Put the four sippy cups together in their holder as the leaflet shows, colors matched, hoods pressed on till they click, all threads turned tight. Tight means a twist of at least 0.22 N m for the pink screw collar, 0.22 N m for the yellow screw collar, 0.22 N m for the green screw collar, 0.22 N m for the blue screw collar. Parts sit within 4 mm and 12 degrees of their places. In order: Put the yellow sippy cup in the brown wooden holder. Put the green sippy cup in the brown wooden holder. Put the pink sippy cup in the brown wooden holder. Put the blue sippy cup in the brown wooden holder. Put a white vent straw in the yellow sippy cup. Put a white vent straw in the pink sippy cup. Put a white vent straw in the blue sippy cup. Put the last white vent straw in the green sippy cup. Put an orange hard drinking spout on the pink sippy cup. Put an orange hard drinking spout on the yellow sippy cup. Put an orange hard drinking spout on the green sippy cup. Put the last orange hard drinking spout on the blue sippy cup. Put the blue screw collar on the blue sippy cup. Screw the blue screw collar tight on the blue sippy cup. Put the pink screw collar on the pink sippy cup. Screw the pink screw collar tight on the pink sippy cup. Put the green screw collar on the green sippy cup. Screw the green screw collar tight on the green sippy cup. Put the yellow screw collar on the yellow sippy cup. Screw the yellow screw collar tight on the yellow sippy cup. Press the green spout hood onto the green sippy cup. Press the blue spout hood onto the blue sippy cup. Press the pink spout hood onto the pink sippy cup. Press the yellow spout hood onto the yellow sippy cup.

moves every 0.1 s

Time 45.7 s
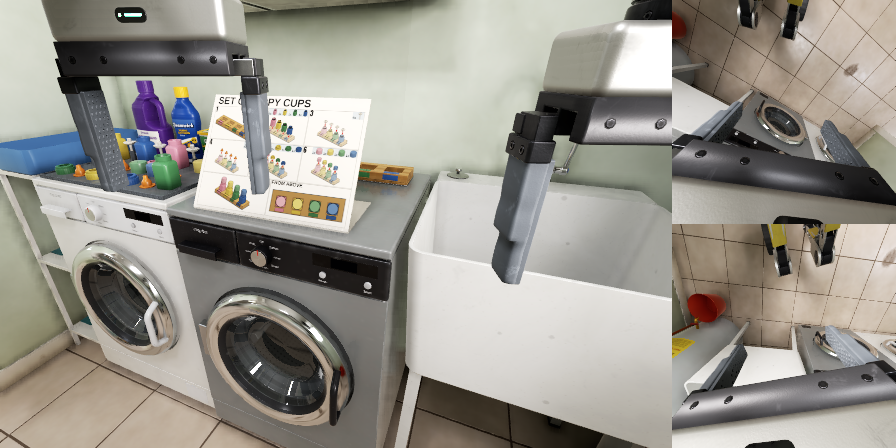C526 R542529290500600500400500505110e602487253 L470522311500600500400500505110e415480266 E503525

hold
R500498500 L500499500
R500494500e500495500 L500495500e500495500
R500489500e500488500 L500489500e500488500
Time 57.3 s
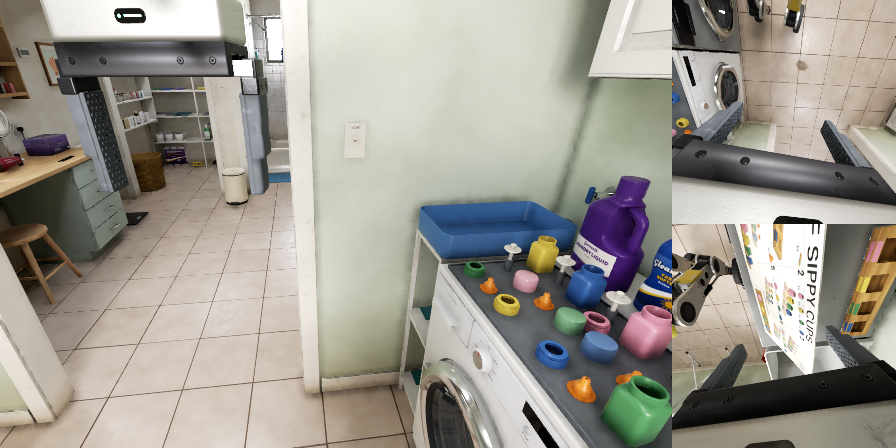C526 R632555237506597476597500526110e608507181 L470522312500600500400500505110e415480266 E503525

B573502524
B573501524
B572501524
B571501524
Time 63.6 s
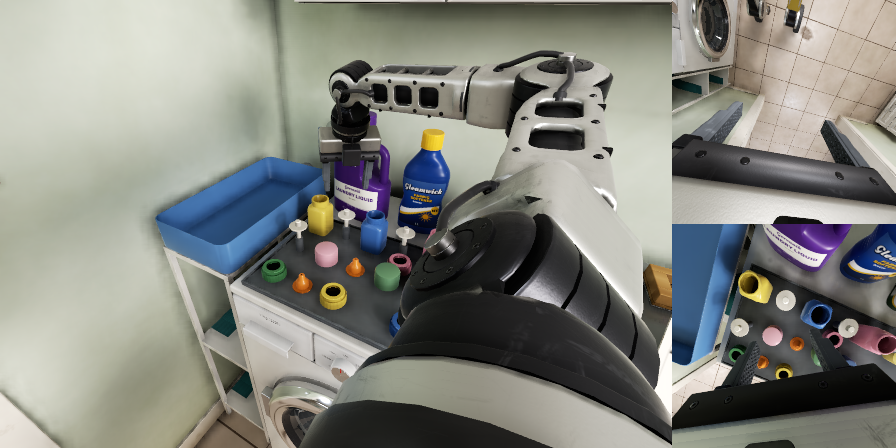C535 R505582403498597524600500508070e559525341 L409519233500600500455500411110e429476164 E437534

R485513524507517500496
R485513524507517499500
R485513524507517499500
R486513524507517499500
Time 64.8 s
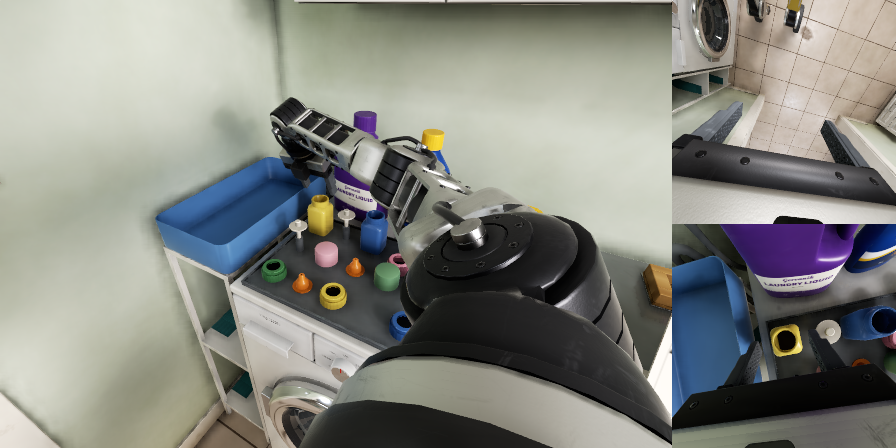C535 R490595426522589539587500451066e524551349 L409519233500600500455500411110e428476164 E437534

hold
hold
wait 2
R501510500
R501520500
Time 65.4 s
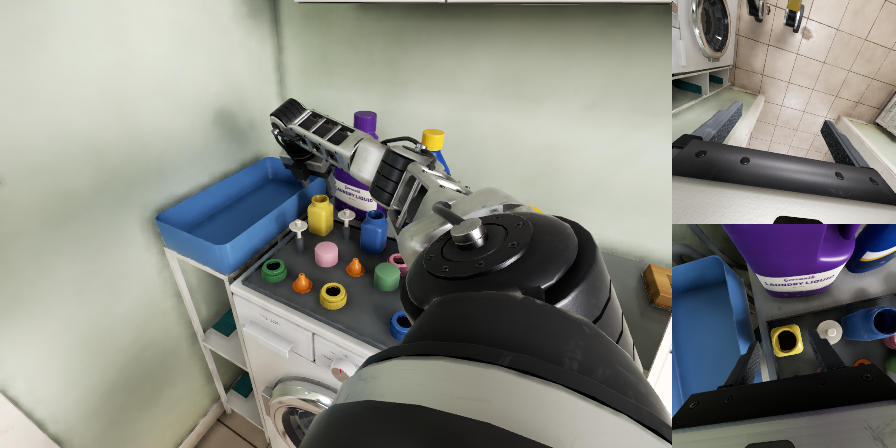C535 R491597426522589539587500451066e525552349 L409519233500600500455500411110e428476165 E437534

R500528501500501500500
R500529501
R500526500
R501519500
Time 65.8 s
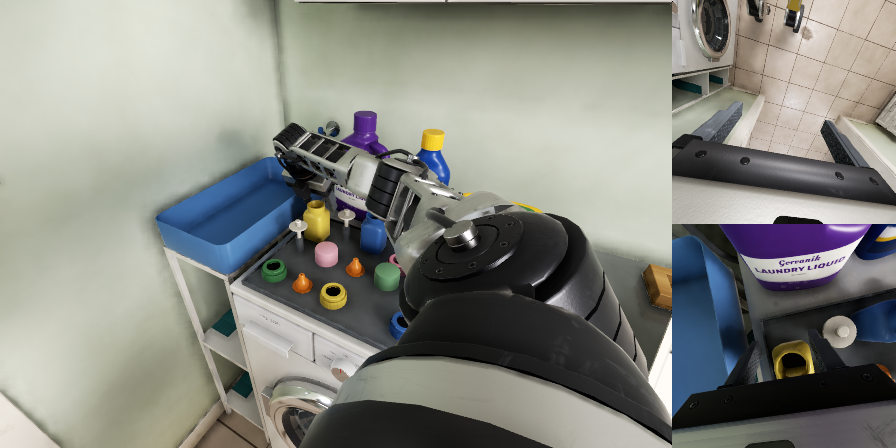C535 R491609427523589539587500450066e523556348 L409519233500600500455500411110e429476164 E437534

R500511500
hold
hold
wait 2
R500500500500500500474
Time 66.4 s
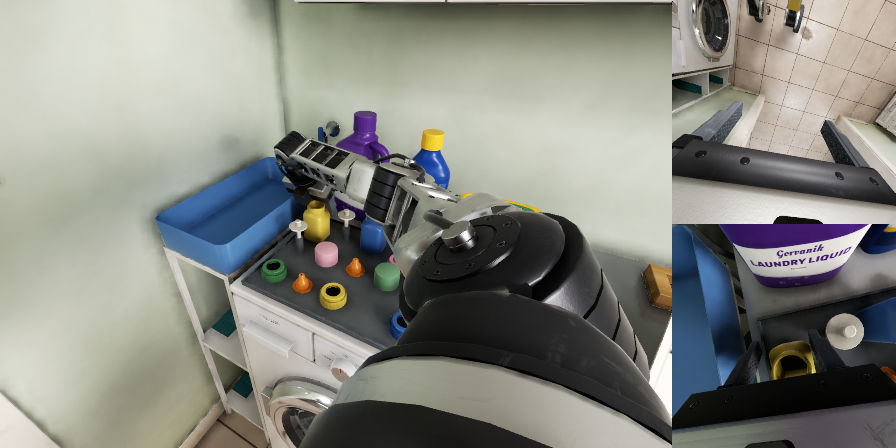C535 R491611427523589539587500451066e522556348 L409519233500600500455500411110e428476164 E437534

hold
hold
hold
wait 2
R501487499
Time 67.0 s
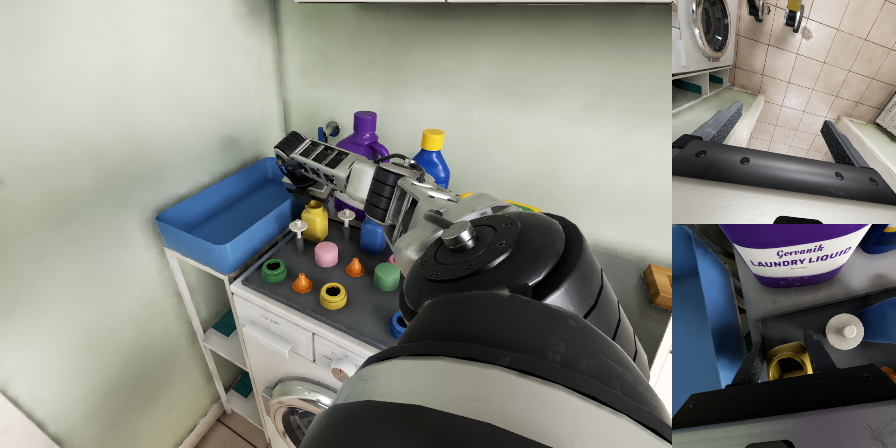C535 R491611427523589539587500451053e522556348 L409519233500600500455500411110e428476164 E437534

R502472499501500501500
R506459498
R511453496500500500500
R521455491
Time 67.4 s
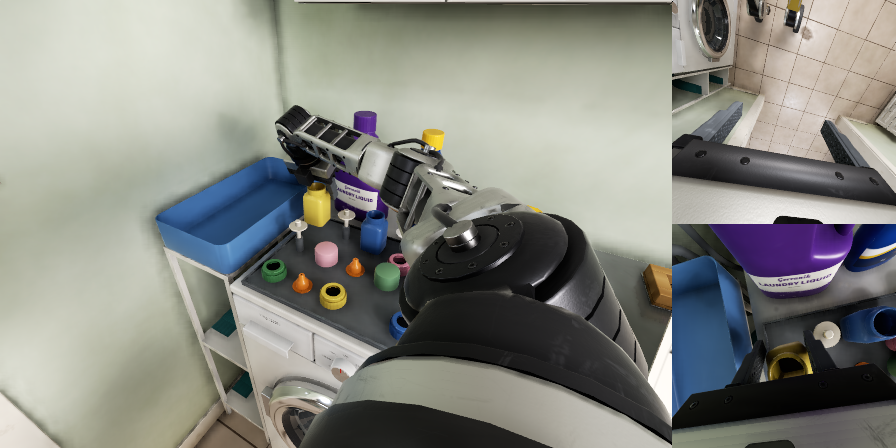C535 R493599426522589540587501451053e529551349 L409519233500600500455500411110e428476164 E437534

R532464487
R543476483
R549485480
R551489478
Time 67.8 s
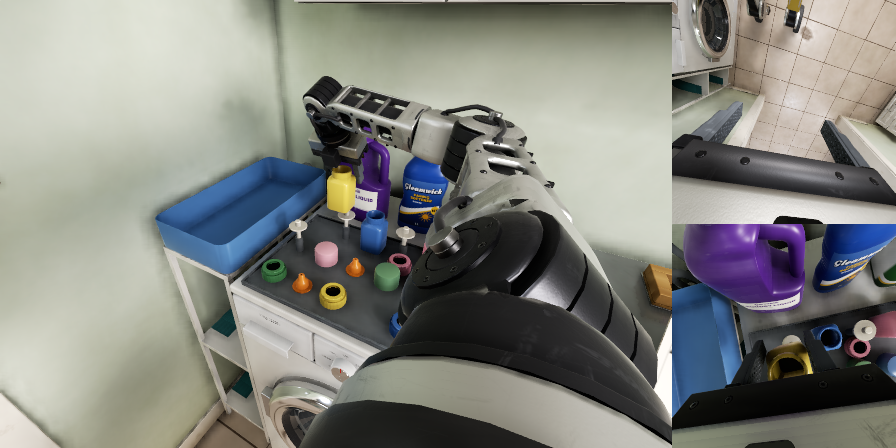C535 R507585420522589541587501451053e550537346 L409519233500600500455500411110e428476164 E437534

R551490477e543439475
R552491477e536446470
R553492478e531455467
R553492478e527464466
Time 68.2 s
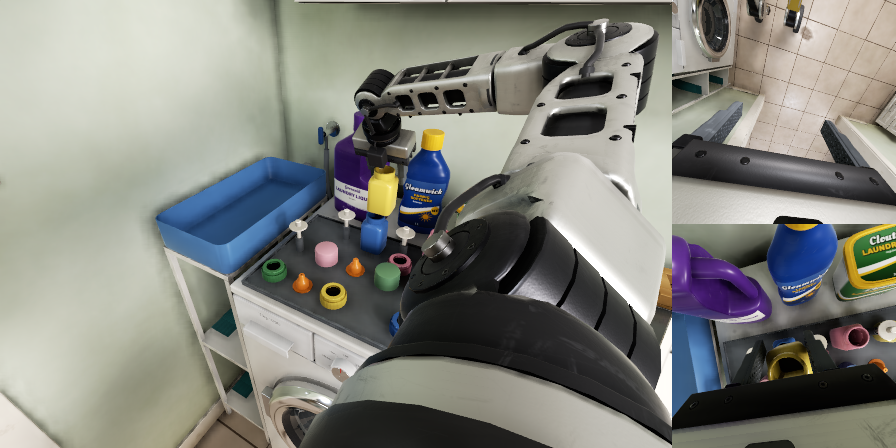C535 R532580409522589541587501451053e566514334 L409519233500600500455500411110e428476164 E437534

R553492478
R552493478
R552494478
R552496478
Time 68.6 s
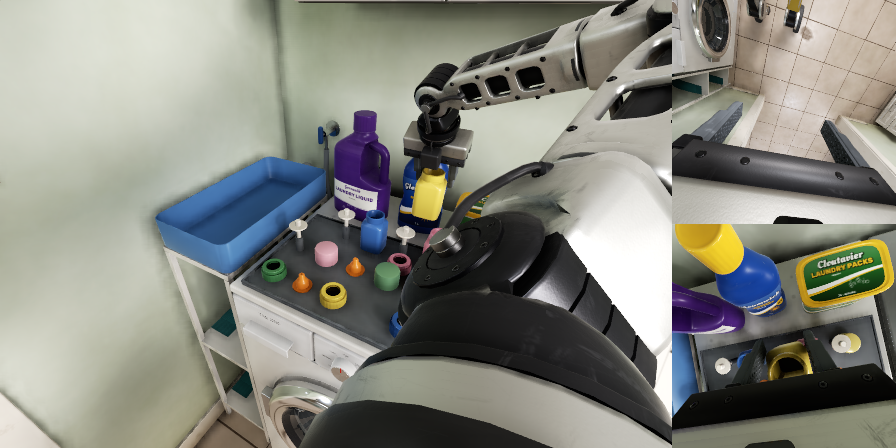C535 R552577401522589540587501451053e576503319 L409518233500600500455500411110e429476165 E437534

R552497478
R552498478e519497466
R553499479
R553500479
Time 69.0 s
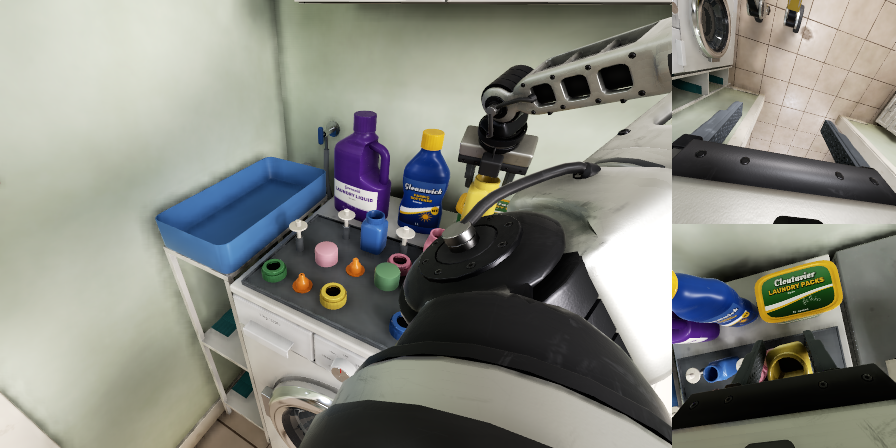C535 R574576392522589540587501451053e584501304 L409519233500600500455500411110e429476165 E437534

R550499480
R540499485
R529501490499499500500e491482495
R524501493e474463510
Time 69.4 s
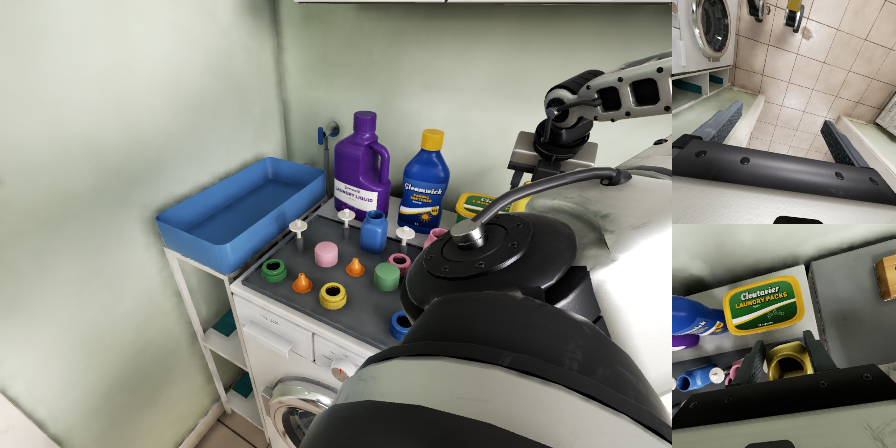C535 R593577384521589540587501451053e586499296 L409519233500600500455500411110e428476165 E437534

R525498494500500499500e474467512
R533498496501501499500e489488506
R545499499e509511498
R552503505e520529499
